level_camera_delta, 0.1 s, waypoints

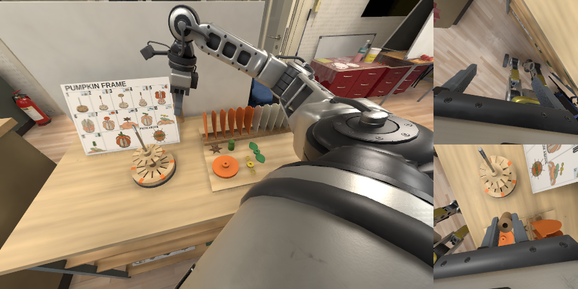R -121 240 397, -25 97 -4, -16 0 99, 25. L -345 202 -106, 0 100 0, 67 0 74, 110. Base. Head -48 45. Camera 504, 0 71 71, 100 0 0

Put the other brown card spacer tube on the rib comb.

R466489489500493500475 L500500500500500500500 B500500500
